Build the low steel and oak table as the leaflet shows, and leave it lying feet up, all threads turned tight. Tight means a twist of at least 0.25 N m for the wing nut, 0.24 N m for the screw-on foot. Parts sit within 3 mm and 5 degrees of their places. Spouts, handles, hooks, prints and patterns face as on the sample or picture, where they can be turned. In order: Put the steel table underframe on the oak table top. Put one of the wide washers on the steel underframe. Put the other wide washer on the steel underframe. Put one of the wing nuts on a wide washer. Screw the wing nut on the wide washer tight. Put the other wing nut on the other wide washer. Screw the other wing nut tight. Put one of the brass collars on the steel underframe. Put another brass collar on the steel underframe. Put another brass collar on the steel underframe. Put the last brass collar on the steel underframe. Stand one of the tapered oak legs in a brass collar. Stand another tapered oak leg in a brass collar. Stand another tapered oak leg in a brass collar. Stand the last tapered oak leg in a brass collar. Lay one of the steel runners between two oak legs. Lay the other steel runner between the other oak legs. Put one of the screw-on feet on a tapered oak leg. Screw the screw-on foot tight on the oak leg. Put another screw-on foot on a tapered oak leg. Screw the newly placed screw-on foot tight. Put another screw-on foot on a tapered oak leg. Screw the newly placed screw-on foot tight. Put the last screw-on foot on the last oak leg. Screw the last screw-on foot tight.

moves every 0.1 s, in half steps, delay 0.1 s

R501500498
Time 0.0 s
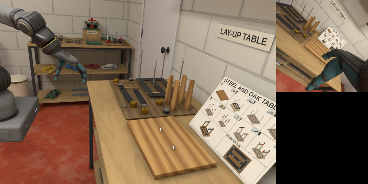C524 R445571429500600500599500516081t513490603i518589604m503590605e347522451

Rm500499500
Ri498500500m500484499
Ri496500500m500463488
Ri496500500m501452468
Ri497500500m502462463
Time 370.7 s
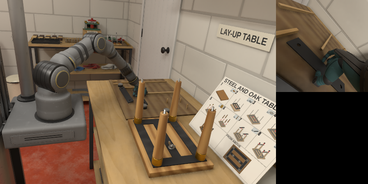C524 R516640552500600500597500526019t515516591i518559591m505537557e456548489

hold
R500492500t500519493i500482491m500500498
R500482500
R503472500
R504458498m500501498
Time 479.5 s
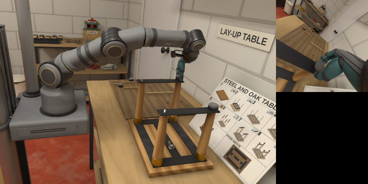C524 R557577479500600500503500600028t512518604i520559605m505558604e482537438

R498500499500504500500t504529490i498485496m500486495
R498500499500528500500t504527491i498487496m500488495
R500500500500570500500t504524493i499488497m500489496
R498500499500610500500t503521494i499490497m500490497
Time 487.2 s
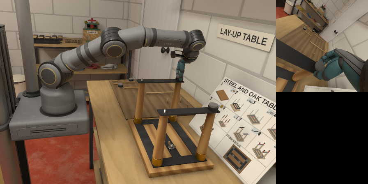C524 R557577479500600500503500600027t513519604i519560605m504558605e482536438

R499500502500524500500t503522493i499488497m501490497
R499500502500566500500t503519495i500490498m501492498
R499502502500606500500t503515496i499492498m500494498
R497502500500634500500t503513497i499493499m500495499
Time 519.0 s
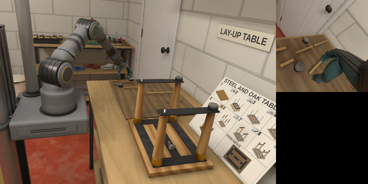C524 R486621583502600501587498550046t513510604i520569605m505569605e445538499

R476552535
R489534517502496501500
hold
hold
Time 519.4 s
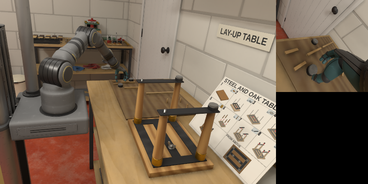C524 R483628587502600501585497552046t513510604i520569605m505569605e444545503

hold
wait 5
R503496497
hold
hold
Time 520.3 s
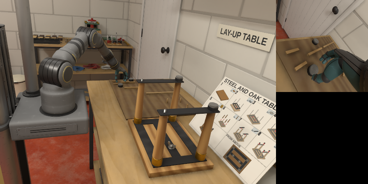C524 R483628587502600501585498552046t513510604i520569605m505569605e444545503

R501498498
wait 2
R500516500
R500532500
R500544500
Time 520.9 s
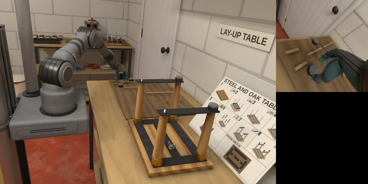C524 R483630587502600501585498552046t513510604i520569605m505569605e444546504

R501544498
R501530498
hold
hold
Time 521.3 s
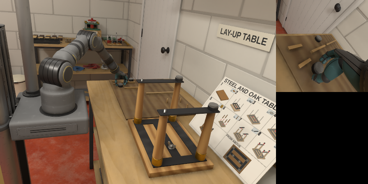C524 R483636587502600501585498552046t513510604i520569605m505569605e444549505

Rt500503500i500497500m500497500
Rt500505500i500495500m500495500
Rt500505500i500495500
Rt500505500i500495500m500495500
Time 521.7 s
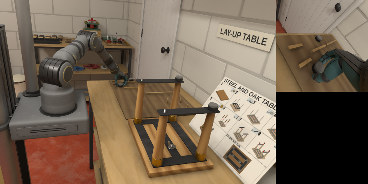C524 R483636587502600501585498552039t513514604i520565605m505565605e444549505

Rt500504500i500496500m500495500
Rt500504500i500496500m500495500
Rt500504500i500496500m500495500
Rt500499500i500498500m500498500
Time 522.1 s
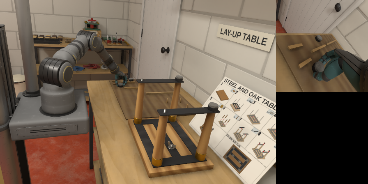C524 R483636587502600501585498552031t513516605i520561605m505560605e444549505

Rt500507499i500498500m500497499
Rt501515497i499495499m500494498
Rt501522494i499492498m500492497
Rt501519495i499491498
Rt501517496m500491497
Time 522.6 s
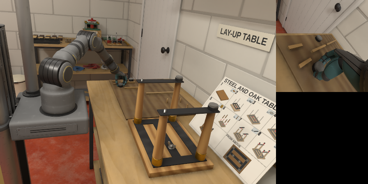C524 R483636587502600501585498552028t513519604i520561605m505560605e444549505

Rt501513498i499492499m500492498
Rt501513497
hold
Rm500493498
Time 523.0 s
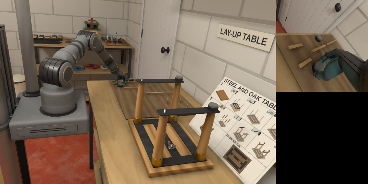C524 R483636587502600501585498552029t513518604i520560606m505559605e444549505

R501498498
R501482498
R501464498
R500436497500498500500
R501414496500496500500
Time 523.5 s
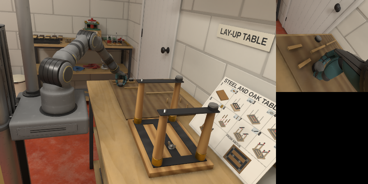C524 R483633587502600501585498552029t513518604i520560606m505559605e444547504

R501390496500492500500
R502372494500490500500
R502358494500488500500
R502354491500488500500
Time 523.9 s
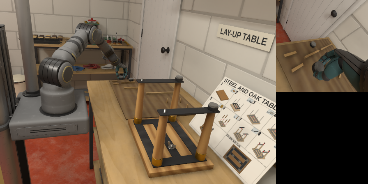C524 R483616587502600502583497555029t513518604i520560606m505559605e445537498

R505354481500488500500
R510360464500488500500
R515372439500486500500
R520388415500486500500
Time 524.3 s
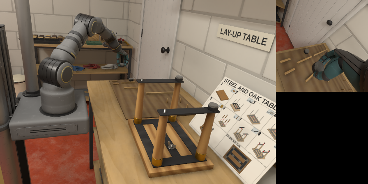C524 R484594584502600502579497561029t513518604i520560606m505559605e446526489

R522406393499486502500t501516496i499492498m499492498
R525422380499486502500t501518495i499491497m499491497
R526436370499486502500t501520494i499490497
R528446364500488500500
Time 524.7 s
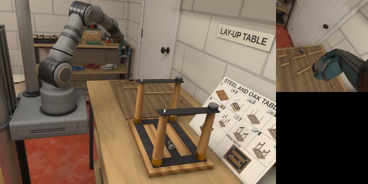C524 R487579568502600502574497567028t513519604i520560605m505559605e444514473

R529456360500488500500m500491497
R530462358498488499500
R533468355497488500500
R533472355499490502500
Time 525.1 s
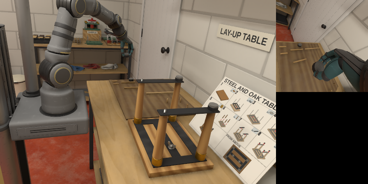C524 R492572547502600502569497572028t513519604i520560605m505559605e436507456

R533476355499490502500
R532480357500490500500
R530482355500490500500
R530484355500490500500
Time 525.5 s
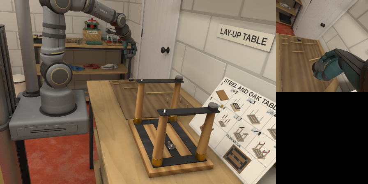C524 R497569524502600502565497576028t513519604i520560605m505559605e426505446

R531484354499490502500
R531486354499488502500
R532488357499488502500
R532492357500488500500
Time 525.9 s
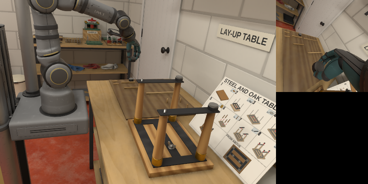C524 R501566502501600502561497579028t513519604i520560605m505559605e419506440

R532492357500490500500
R530494355500490500500
R531494354500490500500
R533494355497490500500
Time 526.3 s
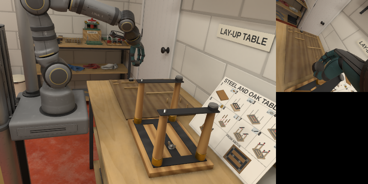C524 R506565479501600503557497582028t513519604i520560605m505559605e418506437

R533494355497490500500
R533494355497490500500
R533494355500490500500
R535496357500490500500
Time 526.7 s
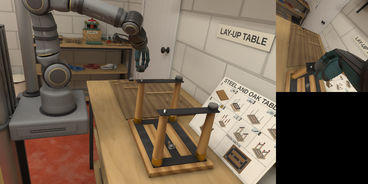C524 R511564457501600502552497585028t513519604i520560605m505559605e424506439

R535496357500490500500
R536498358498488499500
R537498356497488500500
R539500358497488500500
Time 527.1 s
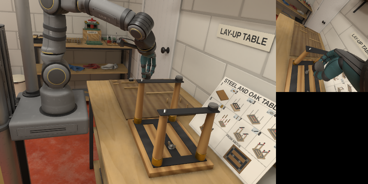C524 R517563434501600503547497588028t513519604i520560605m505559605e440507443

R542502357497488500500
R542504360500488500500
R544510373500488500500
R545514391500488500500
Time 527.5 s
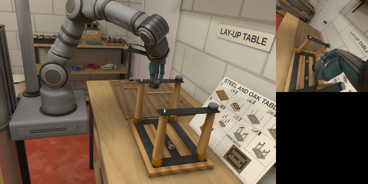C524 R523563412501600502541498591028t513519604i520560605m505559605e461515439

R540520424500488500500
R536522457500490500500
R524518481
hold
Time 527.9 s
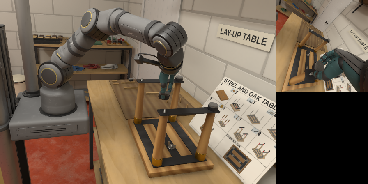C524 R529566400500600503535498594028t513519604i520560605m505559605e470524430

Rt499513497i499492498m501493497
R503500500
hold
Ri499493499
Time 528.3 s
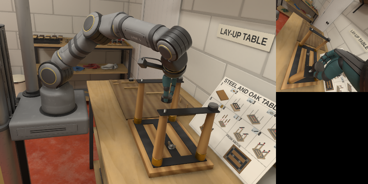C524 R530567400500600502535498594029t512518604i520560605m506559605e471524430

hold
Rt502515497m500494498
hold
hold
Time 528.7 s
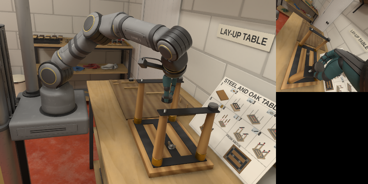C524 R530567400500600502535498594029t512518604i520560605m506559605e471524430

hold
hold
R500500503
hold
hold
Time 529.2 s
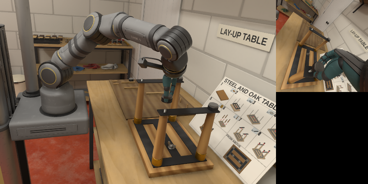C524 R530567400500600502535498594029t513518604i520560605m506559605e471524430

hold
R500500500
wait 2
R500516500
R500530500
R500540500
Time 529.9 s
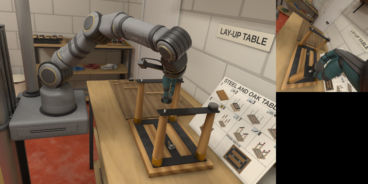C524 R530569400500600502535498594029t513518604i520560605m506559605e471524430

R500538500499500502500
R500534500
R500528500
R500520500
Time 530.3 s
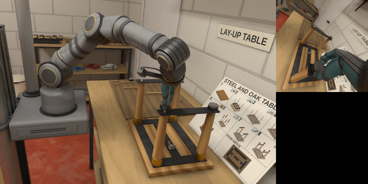C524 R530575400500600502535498594029t513518604i520560605m506559605e471525431

Rt503515496m499494498
hold
Rt503517496i499492498m499492498
Rt503518496i499491498
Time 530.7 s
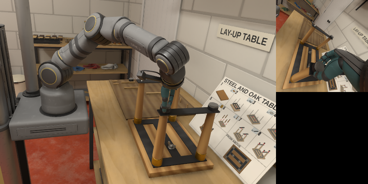C524 R530576400500600502535498594029t513518604i520560605m505559605e472525431

Rt503520494i499490497m500491497
R500500500500502500500t503522494i498489497m500490497
R500502500500516500500
R500502500500536500500
R500502500500574500500
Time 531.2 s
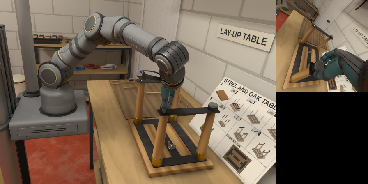C524 R530576400500600502538498592028t513518604i519560605m505558605e471524432

R500502500500610500500e433438561
R498502499500636500500
R497502500500648500500
R497502500500652500500
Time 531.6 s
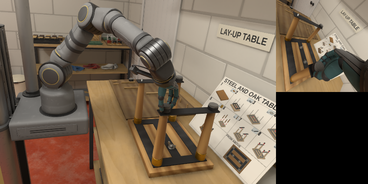C524 R530576400501600501582499558028t514518604i519559605m505558605e459514442

R497502500500652500500t502521495i499490498m500492498e389454548
R497504500500646500500
R500506500500640500500
R502504501500640497500t501517495m500491497e535538639
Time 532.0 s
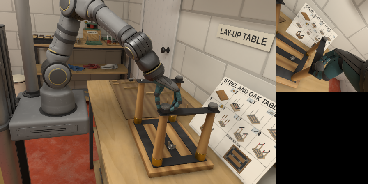C524 R530576400499600500598501481028t514519605i520561605m505559605e445508450

R502502501497644497500t501516496i499490498
R503500503496650499500t500515496m500493498
R503500503497654500500t500517496
R504502501497656500500t500519495i499490498m500492498
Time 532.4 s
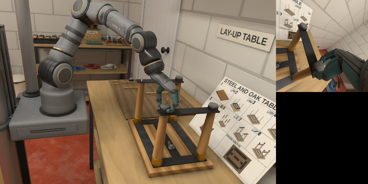C524 R530576400500600501557501418028t514518605i520560605m505559605e459523476

R503502500499658502500
R503504500499658502500t502519495
R503504500499658502500t503517496i499492498m500492498
R501504498497628503500t502508498i499496499m500496499
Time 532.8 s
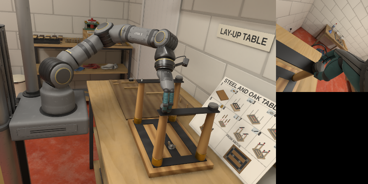C524 R530576400501600501477501403028t511518604i520559605m505559605e477542476

Rt501500500i500501500m500499500
Rt501499500m500501500
R500504500t501499500i500502500m500502500
R500504500502504501500t501499500i500503500m500502500
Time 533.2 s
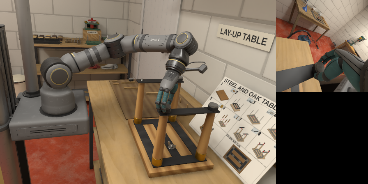C524 R530576400500600499438500422032t510516605i520560605m505560606e483546469

Rt501498500i500504500m500503500
Rt502496500i500505500m500505500
Rt502497500i500503500
hold
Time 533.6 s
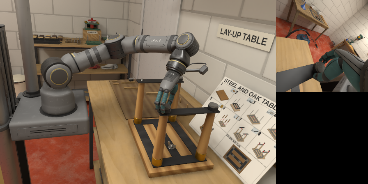C524 R530577400500600500437500423039t512513604i520565605m505564606e483546468

Rt501500500e497490497
Re488466493
Re477444483
Re471430476
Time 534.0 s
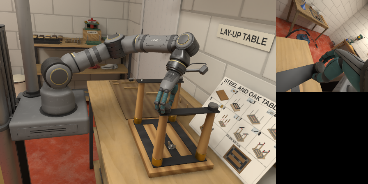C524 R530577400500600500437500423041t513513604i520565605m505566606e482542468

Re470430467
Re468432460
Re469438453
Re470444449
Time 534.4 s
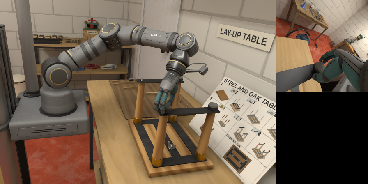C524 R530577400500600500437500423040t513513604i520565605m505566606e477532462

Re471452447
Re475458445
Re477464444
Re482472450
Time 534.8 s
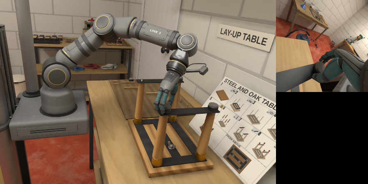C524 R530577400500600500437500423040t513513604i520565605m505566606e473525453

hold
hold
hold
hold
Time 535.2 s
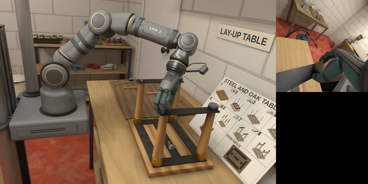C524 R530577400500600500437500422040t513513604i520565605m505566606e471523450

hold
R500500500500490500500
R500500500500476500500
R500498500500438500500
R500498500500402500500
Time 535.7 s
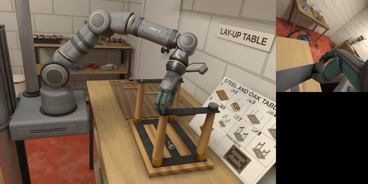C524 R530577400500600500442500418040t513513604i520565605m505566606e469520450

R500498500500374500500
R500500500500360500500
R500500503500356500500
R500500503500356500500
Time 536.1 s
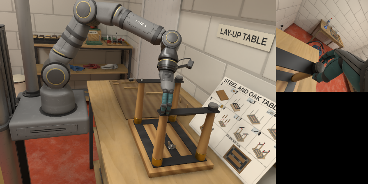C524 R530577400500600500504500400040t513513604i520565605m505566606e451510448

R500500503500364500500
R502500501500374500500
R502498501500384497500
R501498498500392497500
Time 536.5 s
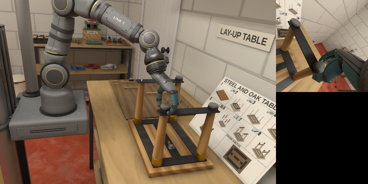C524 R530577401498600501569502428040t513513604i520565605m505566606e439506443

R501496496500396497500
R502496494498394499500
R505496497500386497500
R506496500500378497500
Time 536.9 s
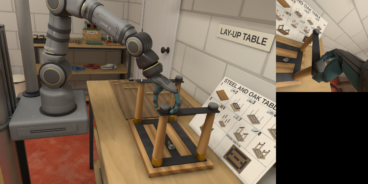C524 R529577400498600501597503476040t513513604i520565605m505566606e441507441

R507496501501366496500
R504496501502360494500t500504500i500496500m500496500
R504498501502354494500t500505500i500495500m500494500
R503500500503366497500t500505500
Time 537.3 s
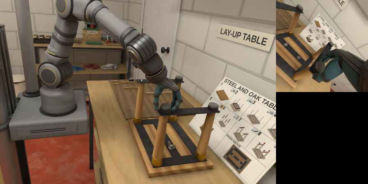C524 R530577400498600499589502545038t513514605i520564605m505564606e453512434

R500500500503408497500t500505500i500495500m500495500
R500502500501464498500t500501500i500501500m500499500
R499500502500536500500t500508498i499496499m500496498
R499500502500592500500t500520494i499490497m500490496
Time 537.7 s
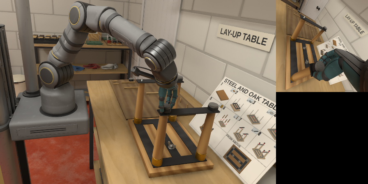C524 R530577400500600500560500580032t514517605i520562605m505561606e459516429

R499500502500628500500t502531489i498484496m499485494
R500500500500640500500m499485494
R500500500500638500500t503530489i498485496m499484494
R498500499500630500500t503529489
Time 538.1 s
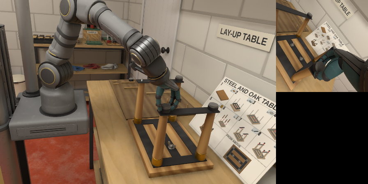C524 R530577400499600500596501528028t512519604i520559605m505560605e446508438

R498500499500620497500t503527491i499486497m500485495
R500500500500612497500t503524492i499488497m500486496
R500500500498606499500t502521493i498489497m500488496
R502500501498608499500t502517495i498490498m500489497
